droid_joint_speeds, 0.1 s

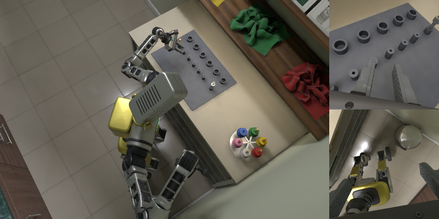R joints 141 49 -90 110 137 -112 71, 281 -189 473, 0 0 -100, 0 -100 0, 110. L joints -49 20 85 102 -84 80 -58, 120 599 154, 76 1 -65, 2 -100 1, 28. Torso joints 464. Base. Camera 218 -345 1666, -7 32 -95, 97 24 1

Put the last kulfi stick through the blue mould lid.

[-0.01, 0.00, -0.01, 0.01, -0.01, 0.01, 0.00, 0.00, -0.12, 0.30, 0.24, -0.85, -0.04, 0.15, -0.31, 0.74, 0.004, 0.000, 0.000, 0.00]
